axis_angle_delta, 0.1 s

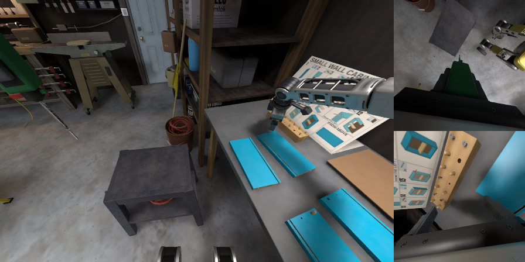R 618 -377 70, 36 -32 -88, -77 43 -47, 110. L 360 327 383, 1 1 -100, -90 -43 -1, 42. Base. Head 0 44. Camera 122 0 462, 72 0 -70, 0 -100 0

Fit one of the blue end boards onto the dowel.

right position: -2.2 0.1 0.4; rotation: 0.35 0.37 -0.86 17.6
left position: 0.0 0.0 0.1; gripper: 3.2
base: 0.0 0.0 0.0
